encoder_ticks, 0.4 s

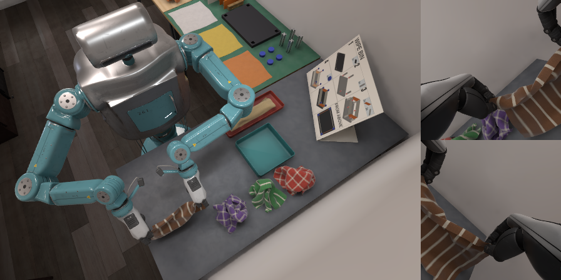R joints 74 53 -62 117 38 -77 59, 574 -227 931, 17 0 -99, 99 1 17, 0, tips 14 43 122, 18 55 125, 5 53 123. L joints 98 11 -91 96 40 -86 89, 575 -22 930, 17 0 -99, -99 -1 -17, 0, tips 14 -47 122, 21 -53 125, 4 -48 122. Torso joints 234. Base. Camera 757 -40 1781, -40 19 -90, 51 86 -5
2893,2646,1338,3383,2486,1169,2724,0,14,43,122,18,55,125,5,53,123,3161,2170,1010,3144,2504,1071,3056,0,14,-47,122,21,-53,125,4,-48,122,234,0,0,2048

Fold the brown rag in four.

2944,2679,1367,3467,2541,1099,2743,0,18,63,113,19,39,118,5,49,121,3205,2175,1052,3225,2535,985,3073,0,18,-65,113,20,-38,118,4,-46,121,234,0,0,2048
